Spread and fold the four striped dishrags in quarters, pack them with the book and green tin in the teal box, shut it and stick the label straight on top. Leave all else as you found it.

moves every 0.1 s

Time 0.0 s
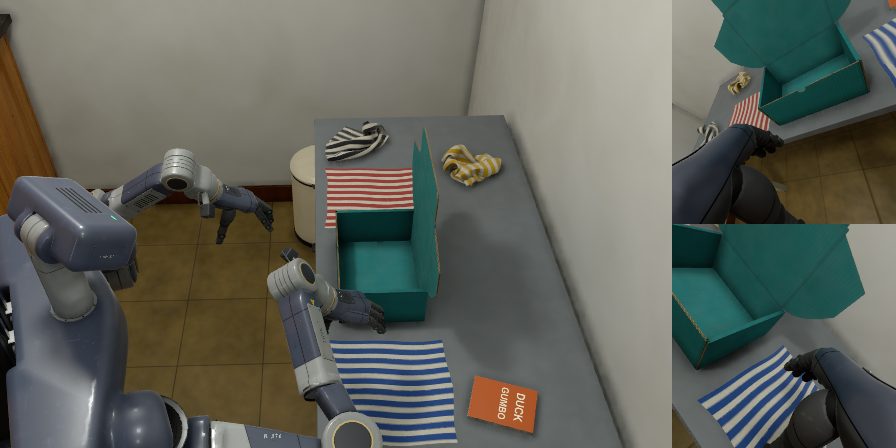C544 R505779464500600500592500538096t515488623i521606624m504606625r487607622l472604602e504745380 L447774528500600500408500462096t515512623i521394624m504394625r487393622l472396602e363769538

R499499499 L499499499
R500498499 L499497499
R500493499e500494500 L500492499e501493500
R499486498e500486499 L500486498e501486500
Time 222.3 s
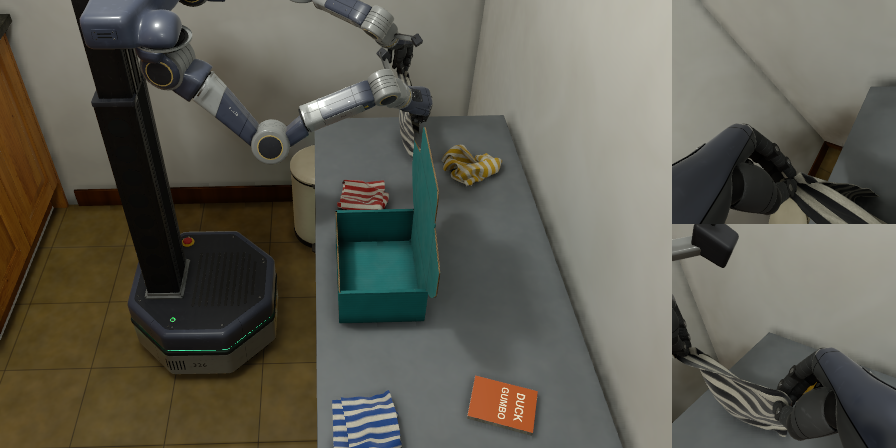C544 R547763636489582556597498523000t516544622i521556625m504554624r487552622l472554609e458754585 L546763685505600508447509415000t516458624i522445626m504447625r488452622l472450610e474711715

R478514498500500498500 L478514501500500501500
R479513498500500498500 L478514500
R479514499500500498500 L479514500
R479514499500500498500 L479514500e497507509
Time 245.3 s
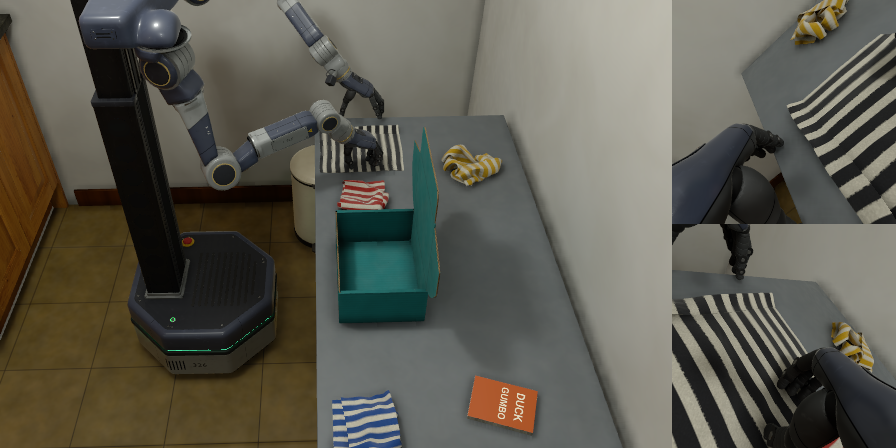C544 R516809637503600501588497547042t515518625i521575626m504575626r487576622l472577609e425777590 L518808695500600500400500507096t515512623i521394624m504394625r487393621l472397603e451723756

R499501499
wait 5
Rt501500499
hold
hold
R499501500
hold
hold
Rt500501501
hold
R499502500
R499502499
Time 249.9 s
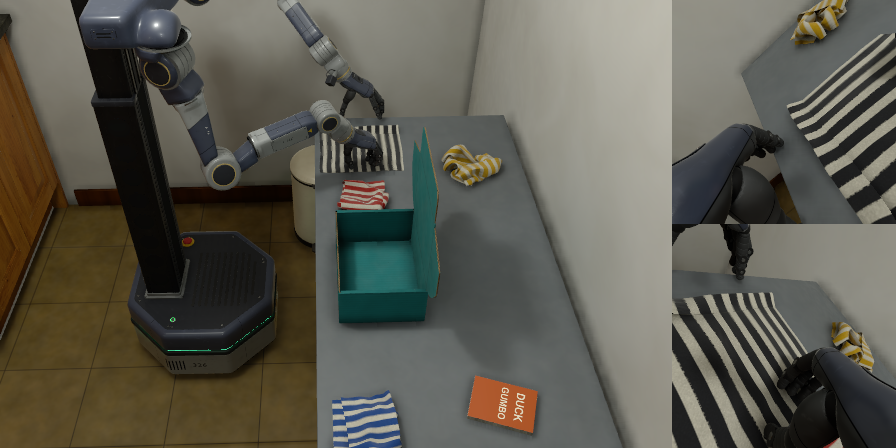C544 R516810637503600501588497547042t515518624i521575626m504575626r487576622l472577609e425777590 L518808695500600500400500507096t515512623i521395624m504394625r487394621l472396603e451723756

L499493499t500497501i500503501m500504500r500503500l500502501
L499489499501501500500m500503500
L499487499501502500500t500495501i500506501m500504500r500504500e503486501
R499501500 L499484498500503500500t500493502i500503501m500500501r500504500l500503502
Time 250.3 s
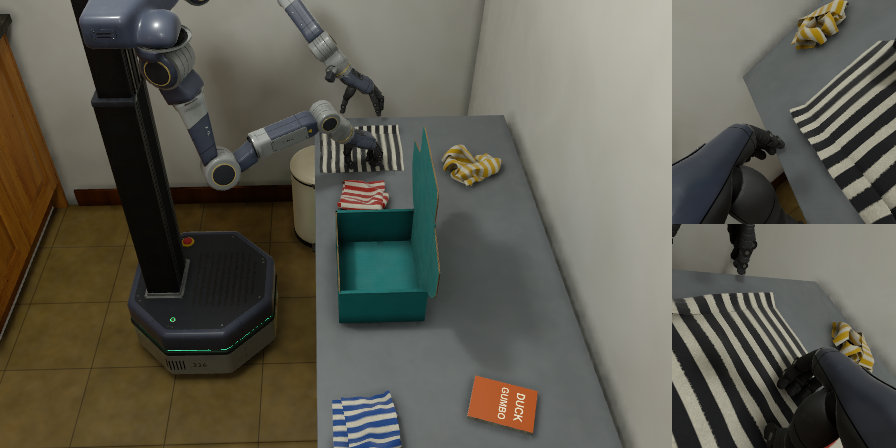C544 R516810637503600501588497547042t515518624i521575626m504575626r487576622l472577609e425777590 L518804695500600500400500508095t515508624i521399625m504398625r487397621l472398603e452719757

L499484497500504500500t500489502i500504501m500501500r500506500l500505503
Rt501500501 L499486496500505500500t500495500i500504500m500505500r500505500l500502501
L499488494500507500500i500508499m500508499r500505500l500503501
R499502499 L499490491500508500500t500500499i500501499m500505500r500505500l500502501
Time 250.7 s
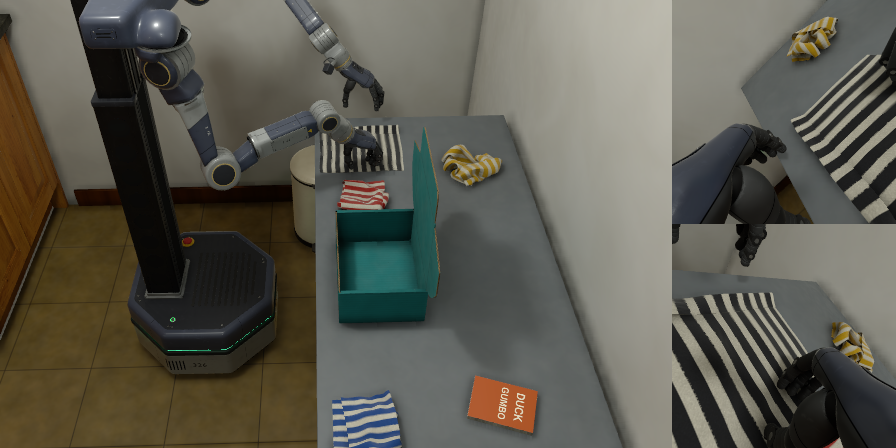C544 R516809638503600501588497547042t515518624i521575626m504575626r487576622l472577609e425777590 L518798693500600500401500516081t515500625i521406626m504403625r487404621l472402606e452714758

R499502499 L498492486500510500500t500496499i500503499m500505500r500505500l500504502
R499501499 L498494481500512500500t500495500i500505500m500506500r500505500l500507503
L498495479500512499500t500494500r500505500l501509503e510492490
L498496478500512499500t500494500i500506500m500505500r500505500l500504501e510491490
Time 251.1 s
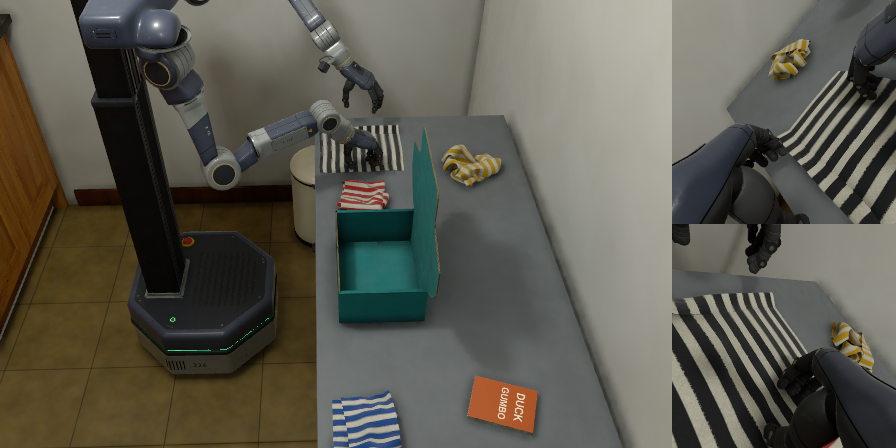C544 R516809637503600501588497547042t515518625i521575626m504575626r487576622l472577609e425777590 L517795686501600500406501533071t515495624i521411625m504410625r487410621l472410609e455710755

L497497477500513499500t500495500i500505500m500505500r500505500l500505500e510494489
L498498478500512499500t500495500i500505500m500505500r500505500l500504500e509494490
L498500480499511500500t500495500i500505500m500505500r500505500l500505500
L498503480499511500500t500496500i500505500m500505500r500505500l500503500
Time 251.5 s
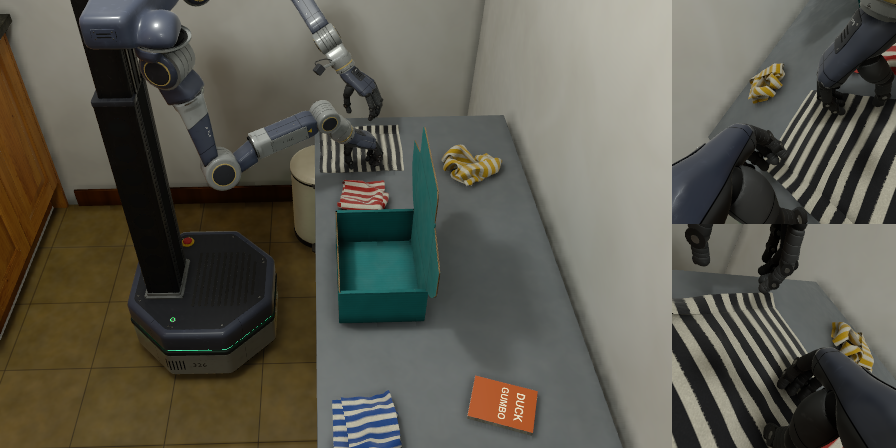C544 R516809637503600501588497547042t515518625i521575626m504575626r487576622l472577609e425777590 L516794676501600500413501550058t515489624i521417625m504415625r487417621l473416609e459707751

L499506480499511499500t500496500i500505500m500505500r500505500l500504500
L498509481499511499500t500496500i500504500m500505500
L498511483500509499500t500498500i500501500m499500500r500504500l500503500
L498512487500505499500t500493500i500504500m500501500l500502500e507505489
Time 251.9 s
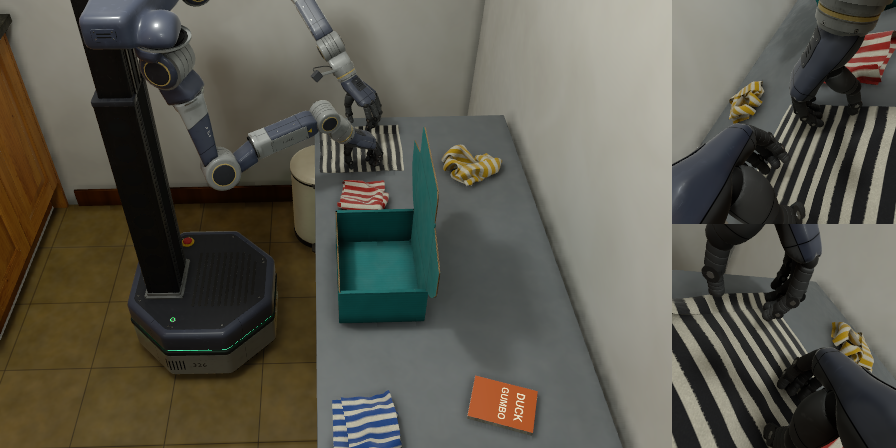C544 R516809637503600501588497547042t515518625i521575626m504575626r487576622l472577609e425777590 L516798668502600499422503563048t515485624i521422625m504421625r487422621l472420609e463708745

Rt500499500 L498513492500503500500t500499500i500501500e505509491
L499514495t500495500i500504500m500503500e503510494
L500515497t500501500i500501500m500503500l500501500e502512495
L499514498t500497500i500502500m500501500e501513496
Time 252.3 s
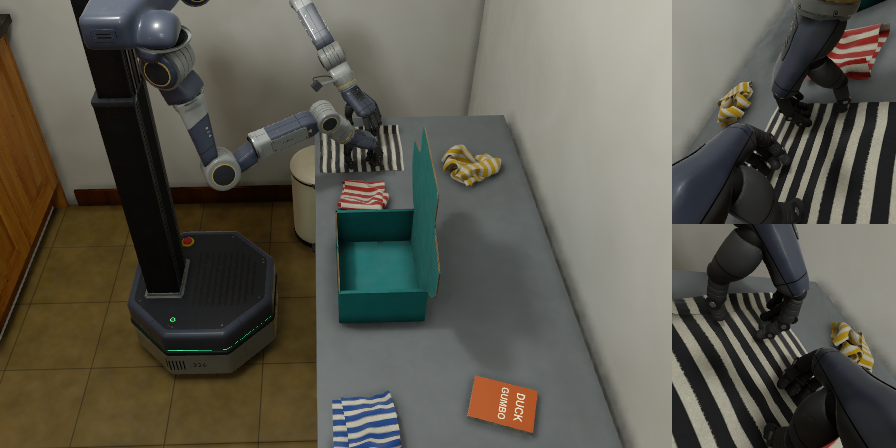C544 R516809637503600501588497547042t515518624i521575626m504575626r487576622l472577609e425777590 L516805665502600499424503565042t515481624i521425625m504423625r487424621l472421609e464713742

Rt500499500 L499512498t500501500i500499500m500502500e500511497
L499509499t500501500e500507498
L499506500e501505497
L499503500e500503499
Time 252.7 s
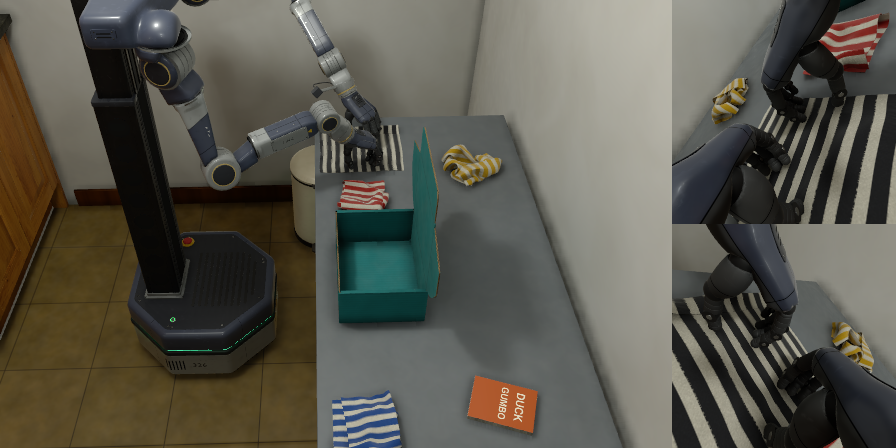C544 R516809637503600501588497547042t515518624i521575626m504575626r487576622l472577609e425777590 L516809665502600498424503565042t515481624i521424625m504424625r487424621l472422609e464717741

Le501501498
L499500500
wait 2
L499500500
hold
R499502500 L499501500t500501500
hold
R499501500
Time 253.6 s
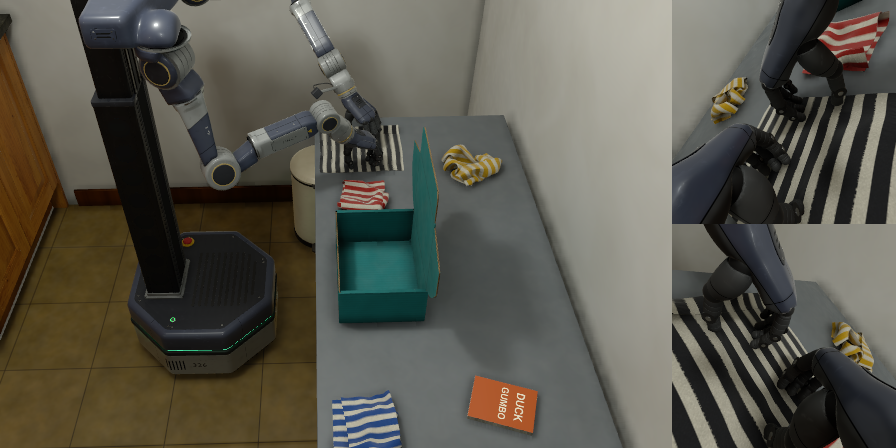C544 R516809637503600501588497547042t515518624i521575626m504575626r487576622l472577609e425776590 L516810665502600499424503565042t515482624i521424625m504425625r487424621l472422609e464717741

hold
hold
R499501501 L499501501
R499501503 L498501503
R499501505 L498501506
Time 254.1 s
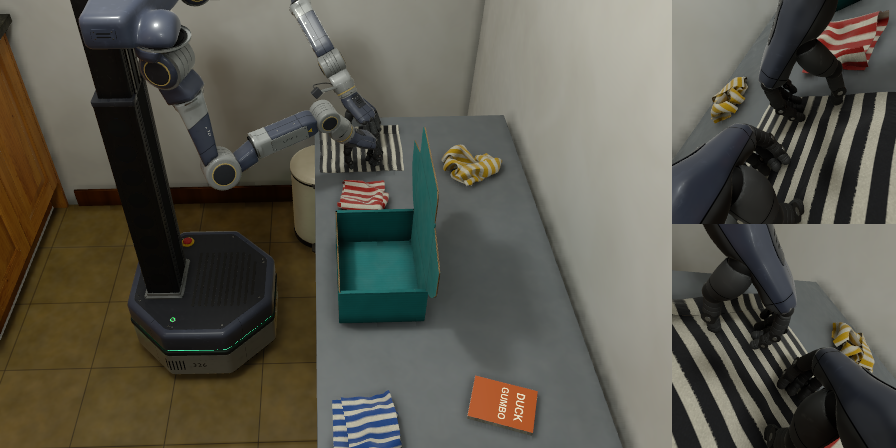C544 R516809638503600501588497547043t514517624i521575626m504575626r487576622l472577609e425776590 L516810665502600499424503565042t515481624i521424625m504425625r487424621l472422609e464717741

R499501508t501500500 L499501508t500502501
R498501510 L499501510
R498501511t502501500 L499501511
R499501512 L498501513
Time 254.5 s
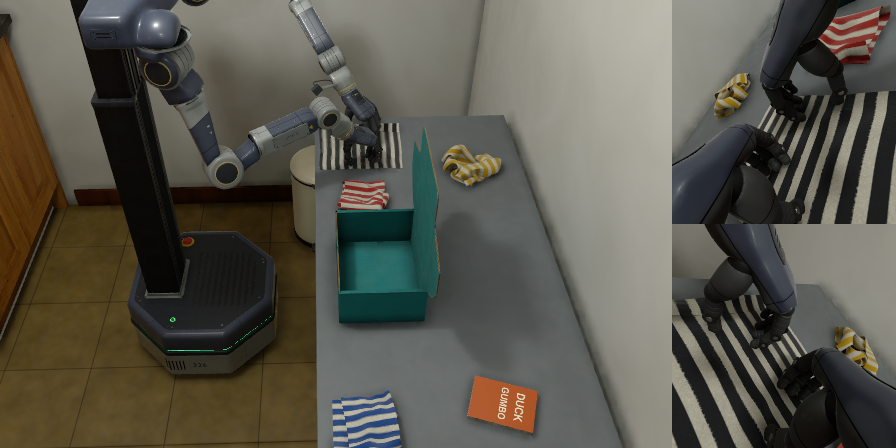C544 R516810642503600501588497547043t514517624i521575626m504575626r487576622l472577609e426776591 L516810669502600499424503565042t516481625i521424625m504425625r487424621l472422609e463715744

R499501513 L498501513t499503500
R498501513t502501500 L499501513
R498501514t502502500 L499501513t498503500
R499501513 L498501513
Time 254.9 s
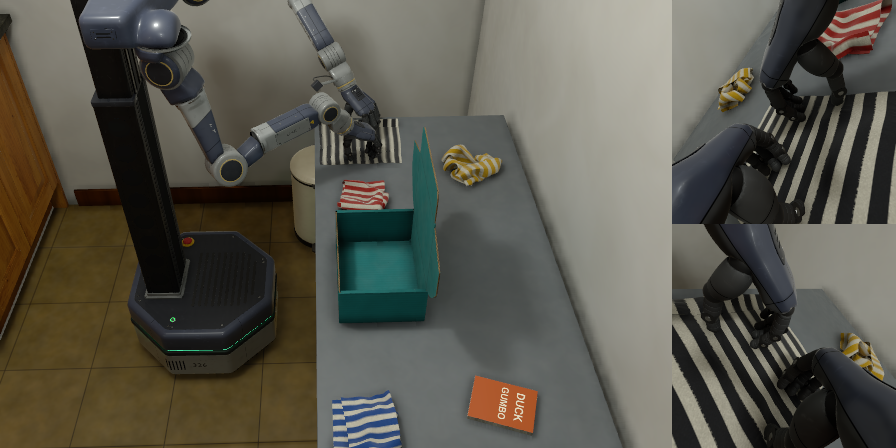C544 R516810648503600501588497547042t515518624i521575626m504575626r487576622l472577609e428775592 L516810675502600499424503565043t515482625i521424625m504425625r487424621l472422609e462713746

R499501513 L498501513
R498501513 L499501513
R498501513 L499501513
R498501513 L499501513e495498507
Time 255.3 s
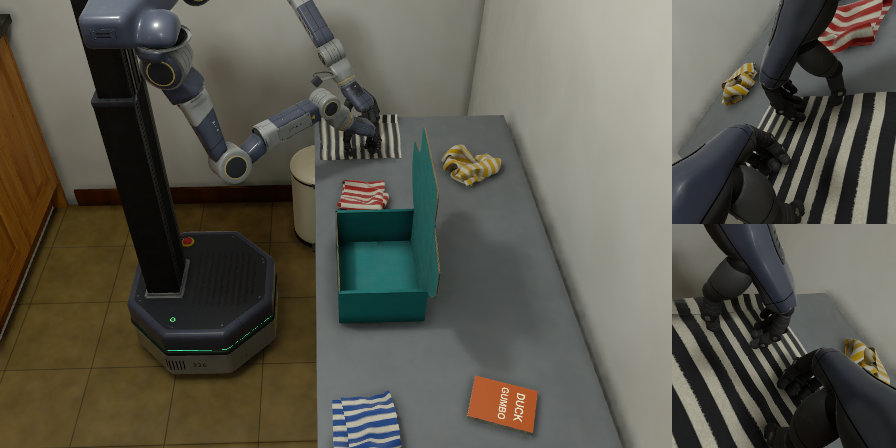C544 R516810653503600501588497547041t515519624i521575626m504575626r487576622l472577609e431775593 L516810681502600499424502565043t515482625i521424625m504425625r487424621l472422609e460710748

R498501513 L499501513e493501509
R498501512t502500501 L498501513e496499505
R499501513 L498501512e496498505
R499501513 L498501512
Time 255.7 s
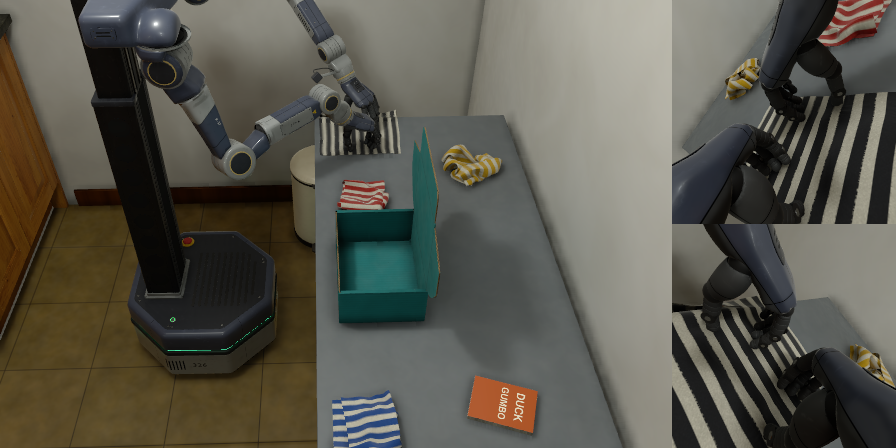C544 R516809659503600500588497547042t515518625i521575626m504575626r487576622l472577609e433773595 L516810686502600498424503565043t515482625i521424625m504425625r487424621l472422609e458710751

R498501513 L498501513
R498501512t502501500 L499501512t500501500e493503508
R498501512 L499501511
R499501510 L498501510
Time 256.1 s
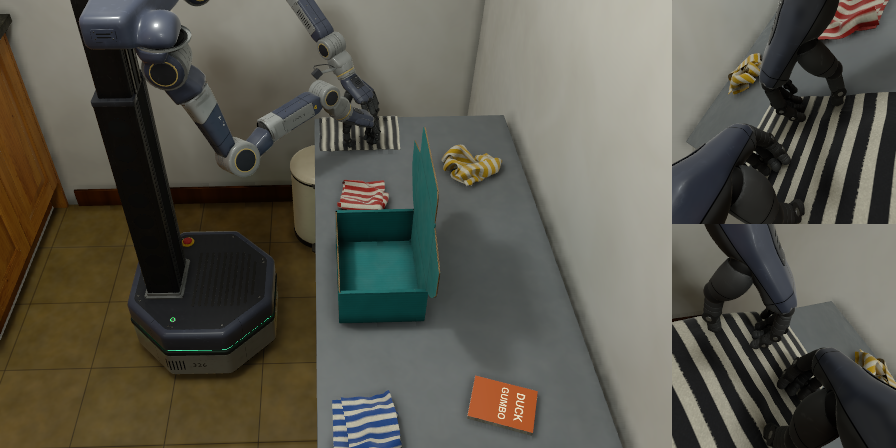C544 R516809664503600501588497547042t515518625i521575626m504575626r487576622l472577609e435773597 L516810691502600499424503565043t515482624i521424625m504425625r487424621l472422609e456710754

R499501508 L498501508e490510509
R499501506 L498501506e491512508
R499501504 L498501504t499502500e493510506
R498501502t501501499 L498501502
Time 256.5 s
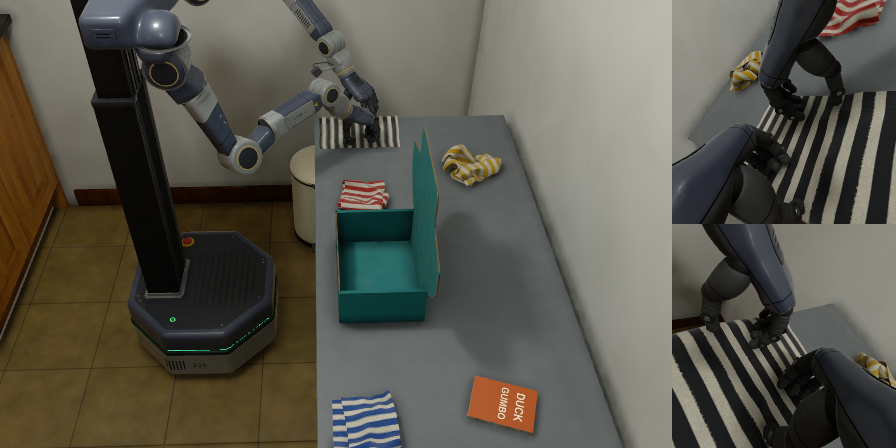C544 R516809666503600501588497547042t515518625i521575626m504575626r487576622l472577609e437772598 L515810693502600499424503565042t516481624i521424625m504425625r487424621l472422609e452713758

hold
hold
hold
Lt498503500
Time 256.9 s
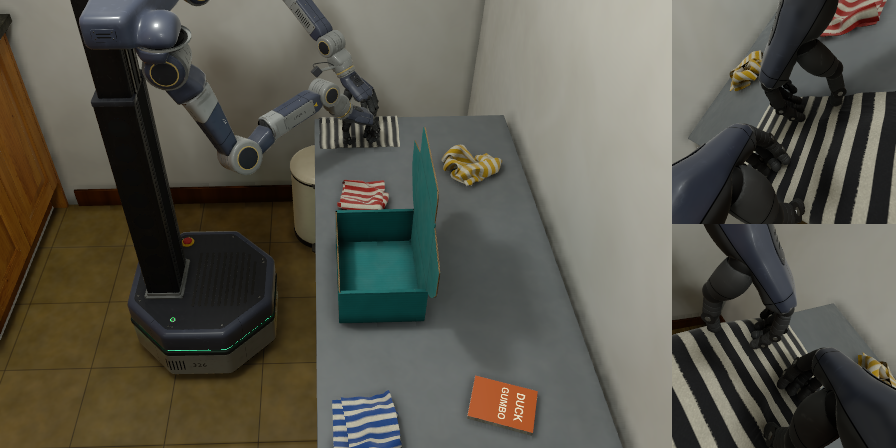C544 R516810666503600501588497547041t516519624i521575626m504575626r487576622l472577609e437772598 L515810693502600498424503565042t516482624i521424625m504425625r487424621l472422609e452714758

hold
hold
hold
Rt500500501
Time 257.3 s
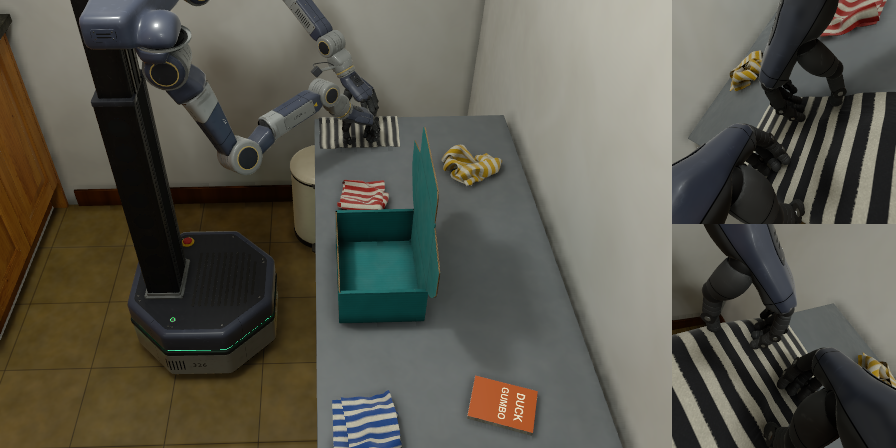C544 R516810666503600501588497547041t516519624i521575626m504575626r487576622l472577609e437772598 L515810693502600498424503565043t515482624i521424625m504425625r487424621l472422609e452714758

Rt500499501 Lt498502500
hold
Lt499501500
Lt500499500
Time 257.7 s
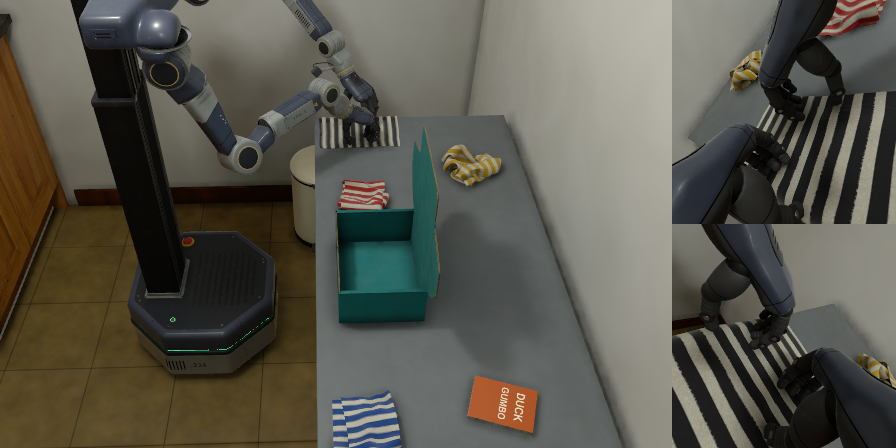C544 R516809666503600501588497547041t515519625i521575626m504575626r487576622l472577609e437772598 L515810694502600498424503565045t514484624i521424625m504425625r487424621l472422609e452714758

Lt501499500
hold
Lt501499500
hold
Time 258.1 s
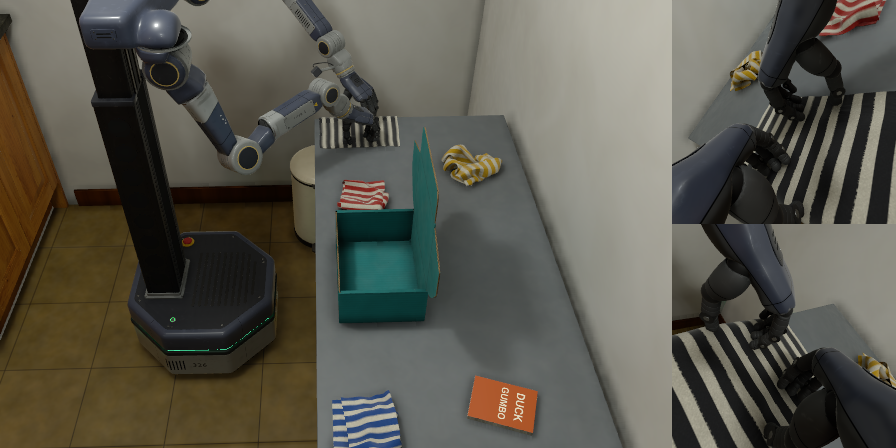C544 R516809666503600501588497547041t515519625i521575626m504575626r487576622l472577609e437772598 L515810694502600498424503565044t514483624i521424625m504425625r487424621l472422609e452714758

Rt500499500 Lt501498500
hold
Rt500498500
Lt501499500
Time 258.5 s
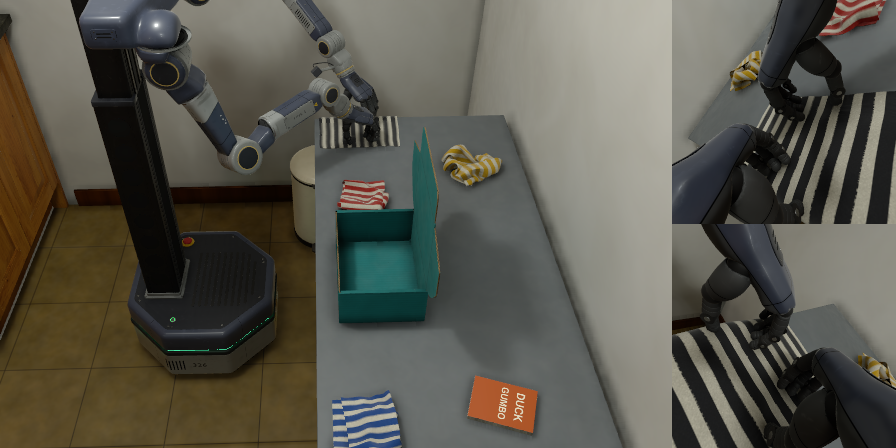C544 R516809666503600501588497547042t515518624i521575626m504575626r487576622l472577609e437772598 L515810694502600498424503565043t515482624i521424625m504425625r487424621l472422609e452714758

hold
hold
hold
hold
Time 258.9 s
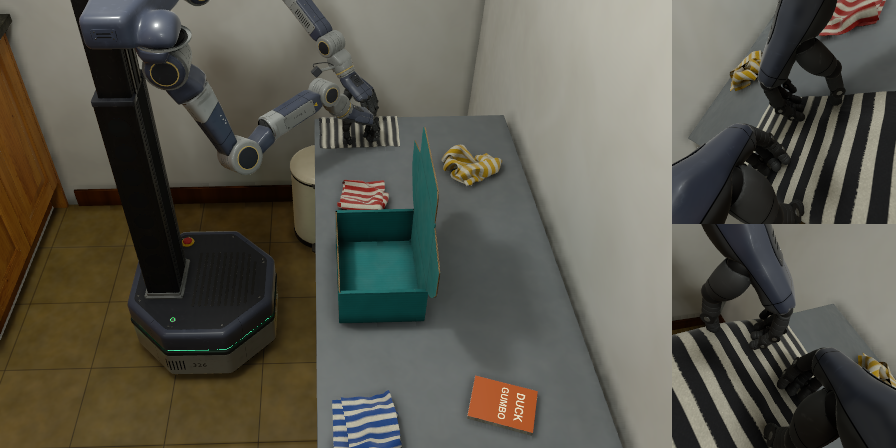C544 R516809666503600501588497547042t515518624i521575626m504575626r487576622l472577609e437772598 L515810694502600498424503565043t515482624i521424625m504425625r487424621l472422609e452714758

hold
Lt502499501
hold
hold
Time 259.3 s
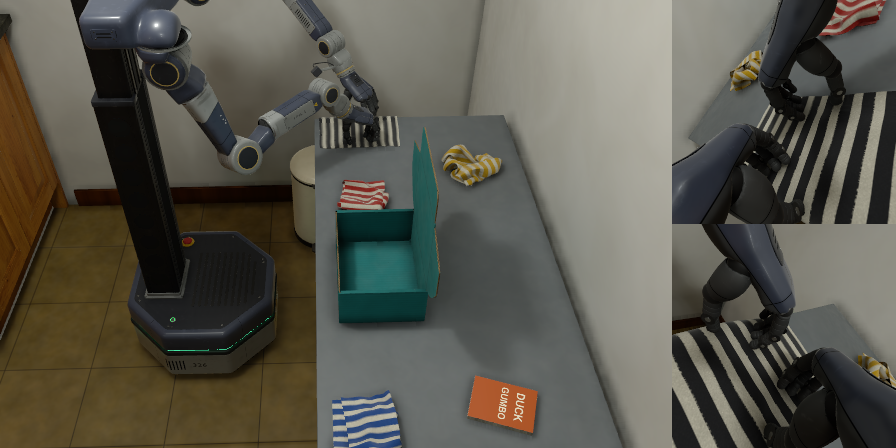C544 R516809666503600501588497547042t515518624i521575626m504575626r487576622l472577609e437772598 L515810694502600499424503565043t515482625i521424625m504425625r487424621l472422609e452714758

hold
hold
hold
hold
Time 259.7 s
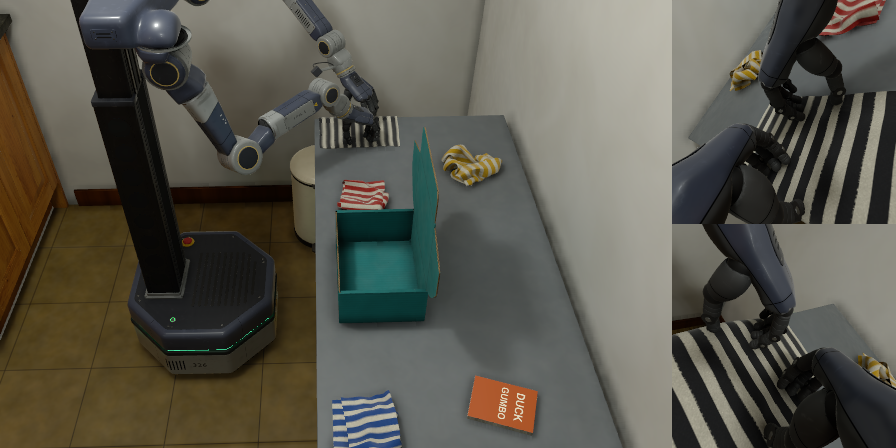C544 R516809666503600501588497547042t515518624i521575626m504575626r487576622l472577609e437772598 L515810694502600499424503565043t515482625i521424625m504425625r487424621l472422609e452714758

Lt501500499
hold
hold
hold
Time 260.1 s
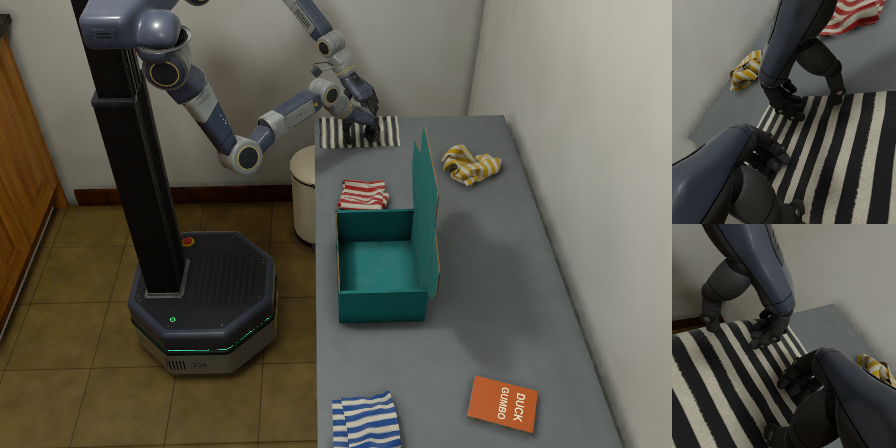C544 R516809666503600501588497547042t515518624i521575626m504575626r487576622l472577609e437772598 L515810694502600499424503565043t515482624i521424625m504425625r487424621l472422609e452714758

hold
hold
hold
R499501497 L499500497
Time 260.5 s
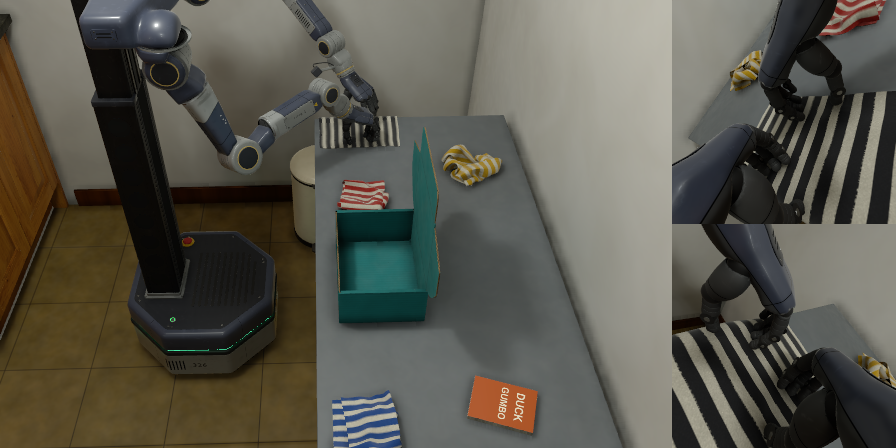C544 R516809666503600501588497547042t515518624i521575626m504575626r487576622l472577609e437772598 L515810694502600498424503565043t515482624i521424625m504425625r487424621l472422609e452714758

R499501496 L499500495e499506500
R500501494 L499500493e498510500
R500501492t500498500 L499500492e499509499
R500501489 L499500489t502497501
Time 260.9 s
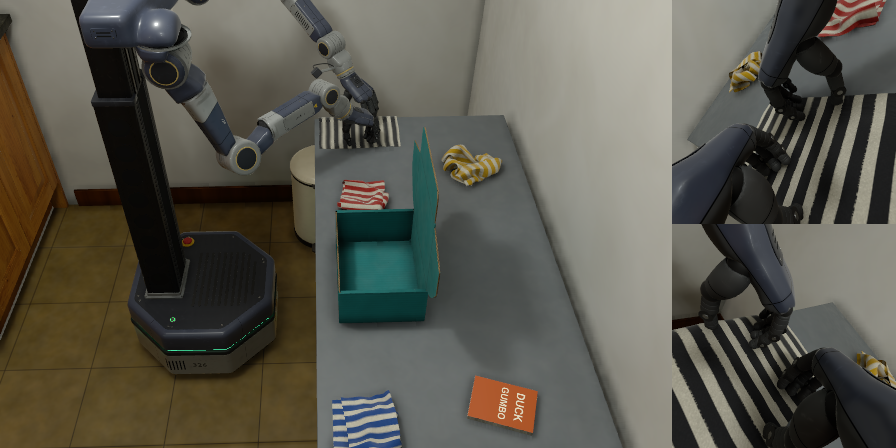C544 R516809664503600501588497547042t516518624i521575626m504575626r487576622l472577609e436772597 L515810692502600499424503565046t512486624i521425625m504425625r487424621l472422609e451716758

R500501487t499498500 L499500486t504496501
R500501486 L499500484t505493500i500501500r500506500l500506500
R500501486t497497500 L499500483t507487499i500504500m500502500
R500501485t496497500 L499500481t509479498i500505499m500503499
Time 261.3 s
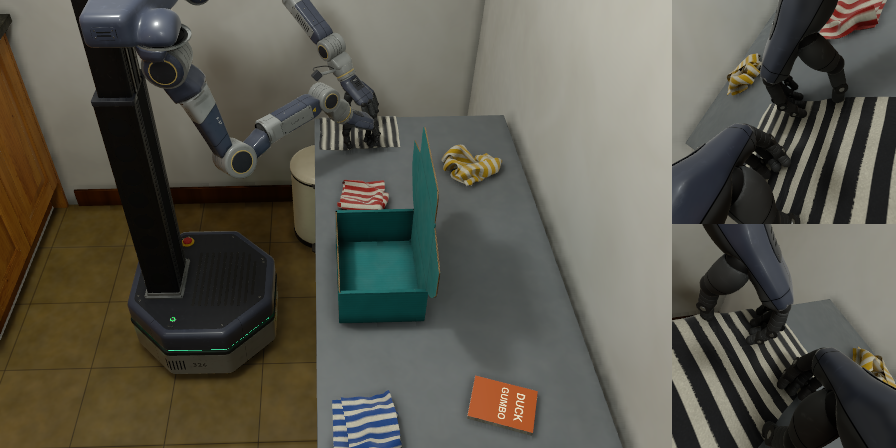C544 R516810660503600501588497547042t517518624i521575626m504575626r487576622l472577609e433774596 L515810687502600499424503565043t510485624i521428625m504426625r487429621l472427609e453717756

R500501485 L499500479t510477498i500504499
R500501485t497498500 L500501486i500505499m500504499r500503500l500503500
R500501487 L500500488t501499500i500502500m500503500r500504500l500504500
R499501487 L499499489t501505502i500499501m500501501r500504500l500504500e505503494
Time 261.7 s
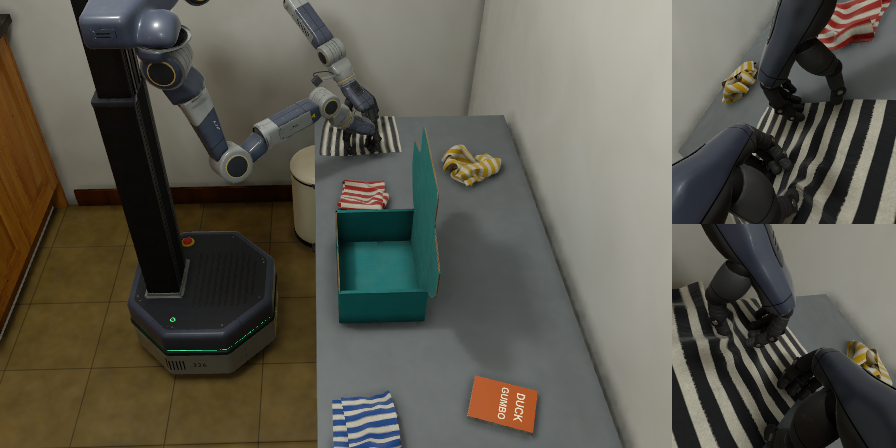C544 R516810654503600501588497547043t514517624i521575626m504575626r487576622l472577609e431774594 L516810681502600499424503565025t515471622i521433624m504430624r488433621l472431609e455719753

R499501487t498499501 L499499488t500504502i500499501m500501501r500503500l500503500e505502494
R500501486t499499501 L499500487r500502500l500502500e504504494
R500501486 L499501486i500501500m500502500r500502500l500502500e504507493
R500501486 L500501487t501509500i500493500m500494500r500491500l500489500e504507493
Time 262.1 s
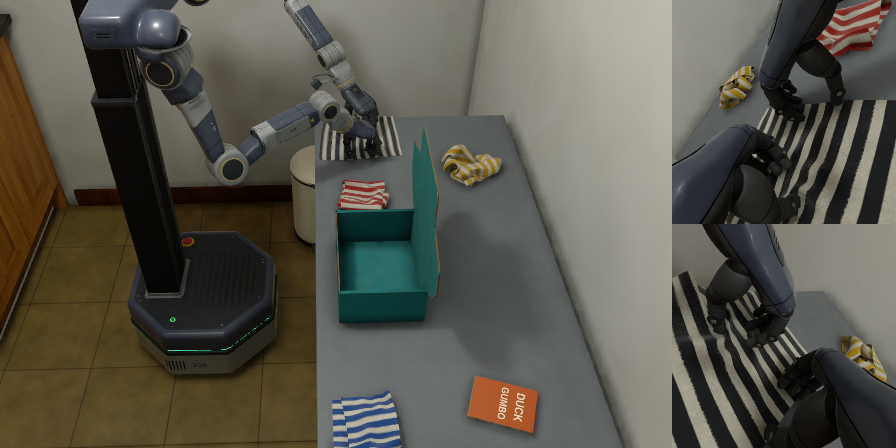C544 R516809649503600501588497547042t514518625i521575626m504575626r487576622l472577609e429776593 L516810676502600499424503565029t514475624i521432625m504431625r488435621l472433609e457721751

R500501486t499499500 L500501487t502510500r500491500e504506493
R500501486 L500501488t502510500r500491500e504505493
R499501487 L499501488t503507500e503507493
R499501487t500499500 L499501487e503506493
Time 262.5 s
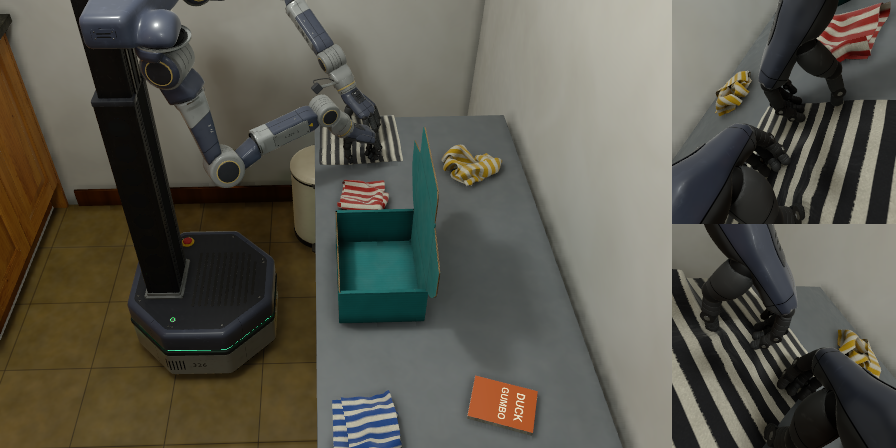C544 R516809643503600501588497547042t514518625i521575626m504575626r487576622l472577609e427776592 L516810670502600499424502565047t514486624i521425625m504424625r487425622l472422609e458723748

R500501486 L499501488t503501500r500499500e504506492
R500501487 L499501488t502498501e504504493
R500501488 L499501489t502497501e503504494
R500501490 L500501491t502496501e502504495
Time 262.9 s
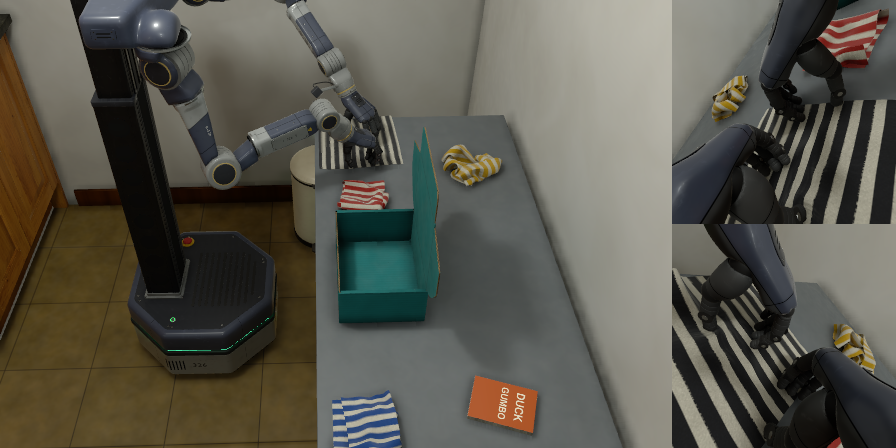C544 R516809639503600501588497547042t515518625i521575626m504575626r487576622l472577609e425777591 L516810666502600499424502565048t515487625i521425625m504424625r487424622l472422609e460724745

R500501491 L500501492t502495500e502504495
R500501493 L499502494t502495500e501504496
R499501495 L499502496t502495500e501503497
Rt499499500 L499501497t501495500e500502499
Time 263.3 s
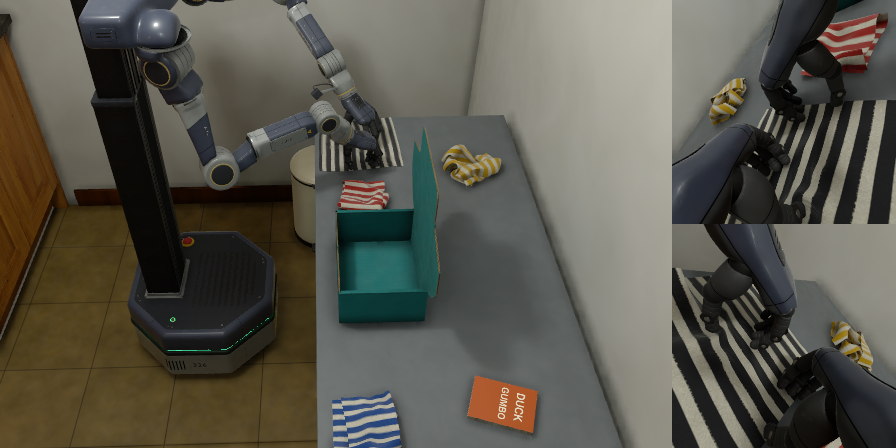C544 R516809637503600501588497547041t515519625i521575626m504575626r487576622l472577609e424777590 L516810664502600499424502565044t515484625i521425625m504424625r487424622l472422609e461725743

R500501498 Le500502499
R500501498 Lt501496500
Rt499498500 L500502500
Rt499499499 L500501500
R499497499 L500496501499499499500
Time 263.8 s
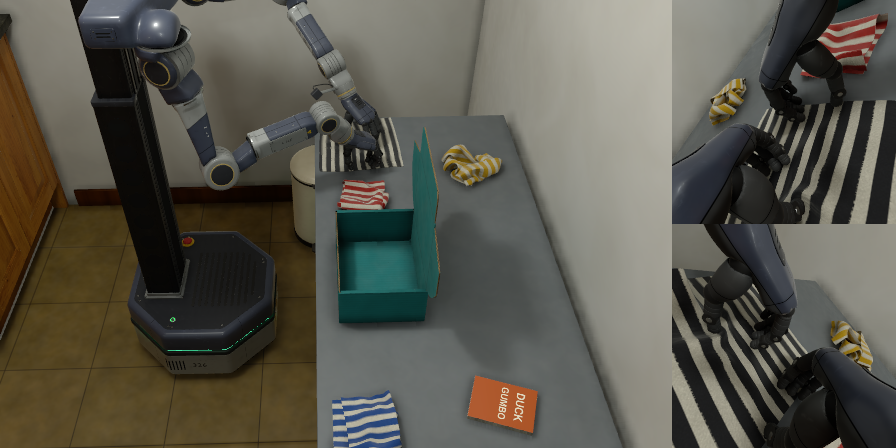C544 R516809636503600501588497547042t515518624i521575626m504575626r487576622l472577609e424777590 L516809663502600499424502565041t516481625i521425625m504424625r487424622l472422609e461725743

R499492499501502499500 L500491502499497499500
R500488499501503499500 L499486505499494499500t499501499
R499487500501504500500t500500501 L498484509499491499500
R499488502500506500500 L497487514499489499500t499502500
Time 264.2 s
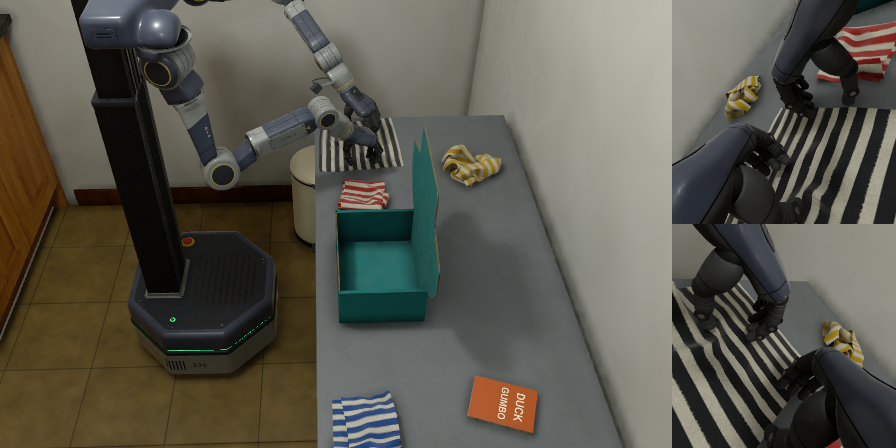C544 R516805636503600502590496542043t514517624i521575626m504575626r487576622l472577609e424777590 L516804666504600497417505556041t515481624i521425625m504424625r487424622l472422609e458726747

R499492502500507500500 L496491519500488500500t499502500
R499494503500508499500t501501500 L496493524500486500500e488503513
R499496504500509499500 L496495526500485500500e486504514
R499498504500508500500 L496497526500485500500
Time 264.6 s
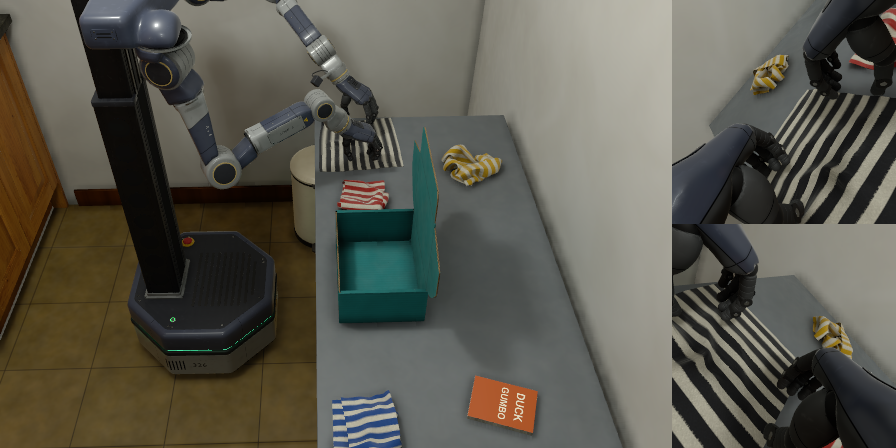C544 R516803638504600501595496531042t515518624i521575626m504575626r487576622l472577609e425777592 L515801677504600498407505537043t515482624i521425625m504424625r487424622l472422609e452729754

R499499503500508500500 L496499524500485500500
R499500504500508500500 L496503523500486500500
R499501504500508500500 L497505521501487501500
R499501503500506500500 L497505516501489501500
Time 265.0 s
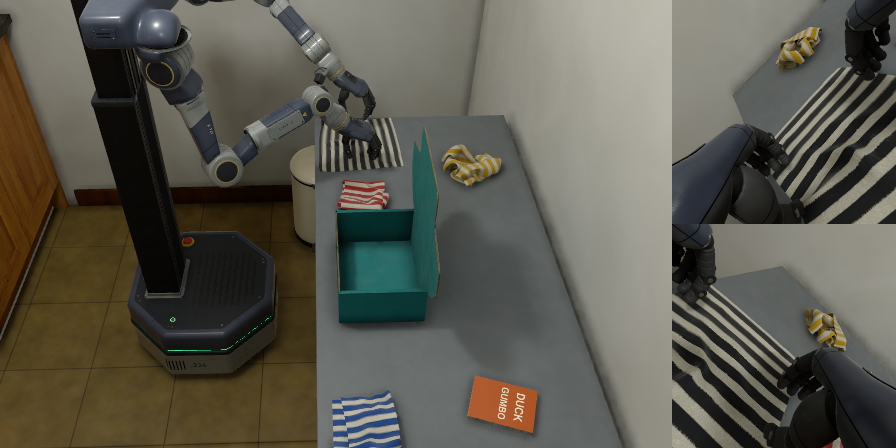C544 R516803640504600501598496519042t515518624i521575626m504575626r487576622l472577609e425777593 L514802687504600499401504516043t515482624i521425625m504424625r487424622l472422609e445734758

R499501501500504500500 L498504510500493500500
L498502505500497500500
R499500500500501500500
L499500499
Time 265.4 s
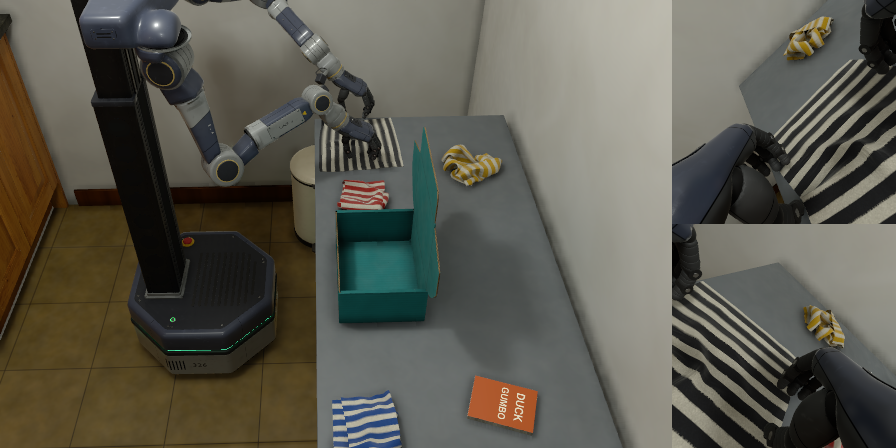C544 R516803640504600501599496516042t515518624i521575626m504575626r487576622l472577609e425777594 L513803689504600499401504512043t515482624i521425625m504424625r487424622l472422609e443736758

hold
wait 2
R499501498 L500501498e504499497
R500503497 L501503496e506500495
R500506497500500501500 L501505494501499500500e506502494
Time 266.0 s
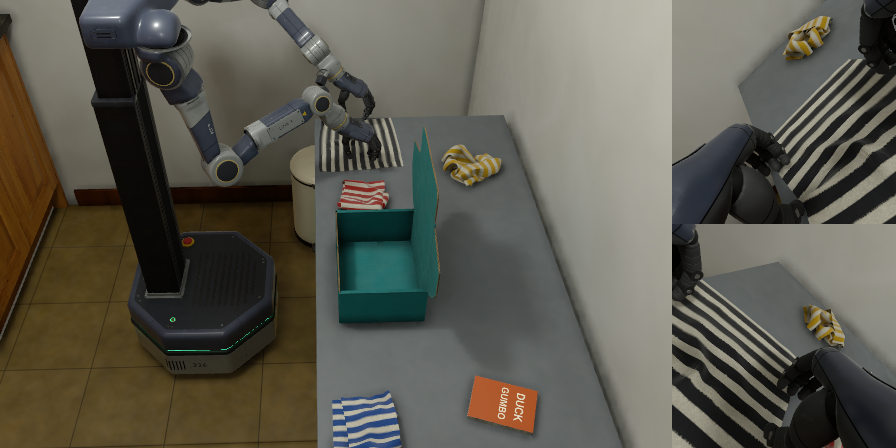C544 R516804640504600501599496516042t515518624i521575626m504575626r487576622l472577609e425777594 L514804689504600499401504512043t515482624i521425625m504424625r487424622l472422609e444735757

R500507498 L501506495
R500507498 L500507496
R499508499 L499507497
R498507500 L499507499
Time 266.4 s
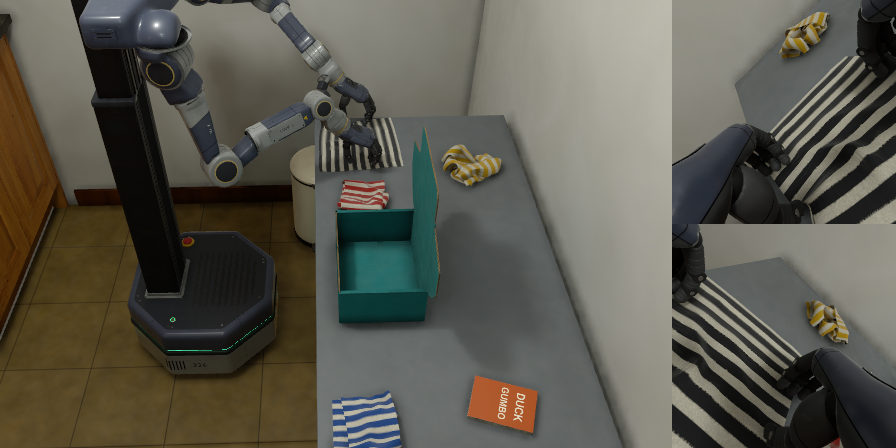C544 R517808639503600501599497516042t515518624i521575626m504575626r487576622l472577609e424777594 L514808687504600500401504511043t515482624i521425625m504424625r487424622l472422609e445737755

R498506500 L499506500
hold
hold
hold
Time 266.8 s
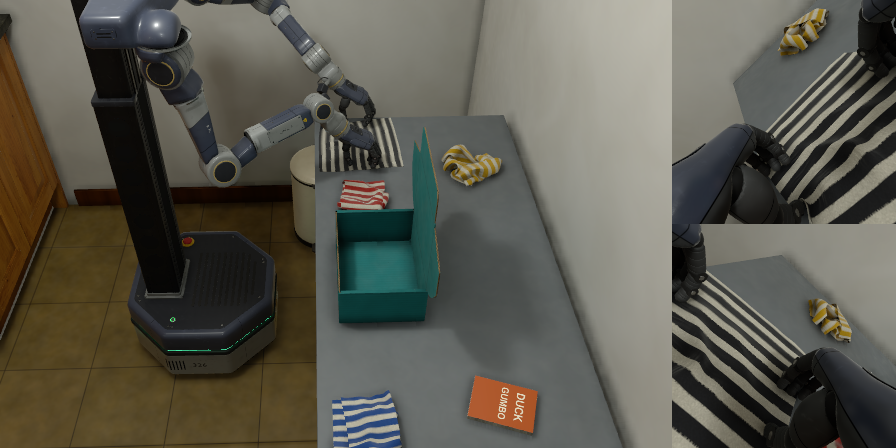C544 R516809639503600501599497516042t515518624i521575626m504575626r487576622l472577609e424777594 L514809687504600500401504511043t515482624i521425625m504424625r487424622l472422609e445739755

hold
hold
L500499500
hold
hold
L499499499
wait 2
R499501500 L499501500
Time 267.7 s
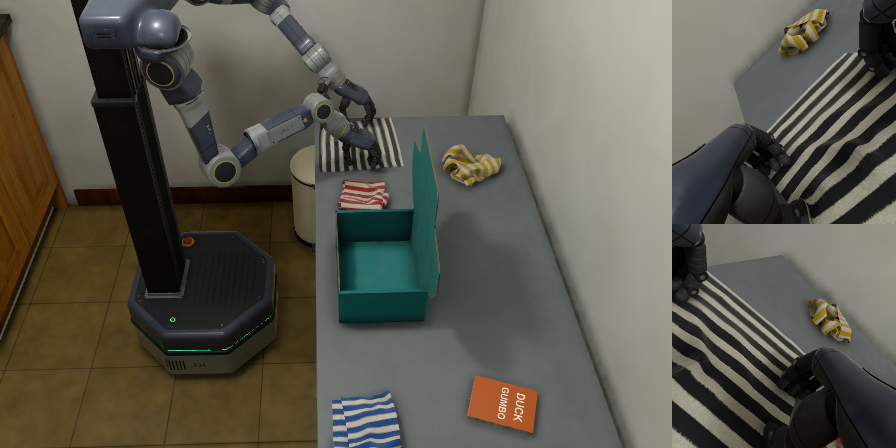C544 R516809639503600501599497516042t515518624i521575626m504575626r487576622l472577609e424777594 L514809687504600500401504511043t515482624i521425625m504424625r487424622l472422609e445738755

R500502500
R499503499 L499501500
R499503499t500503500i500498500m500497500r500497500l500498500 L500501499t500497500i500503500m500503500r500503500l500503500
Rt500505500i500497500m500498500r500493500l500494500 Lt500496500i500501500m500501500r500505500l500505500
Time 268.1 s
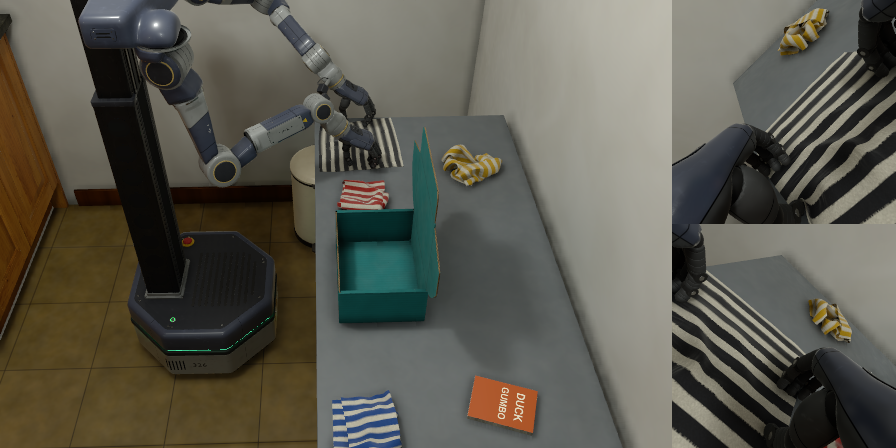C544 R516810639503600501599497516041t515518624i521575626m504575626r487576622l472577609e424777594 L514810687504600500401504511042t514482624i521425625m504425625r487425622l472422609e445739755

Rt500503500i500498500m500498500r500498500l500498500 Lt501491499i500503500m500501500r500505500
Rt500505499i500497499m500498499r500494500l500494500 L500501500t502486498i500506500m500503500r500504500l500504500
Rt500502500i499500500m500499500r500502500l500502500 L500502500t501486497i500507499m500504499
Ri500501500 Lt501490498i500506499m500505499r500503500l501504500
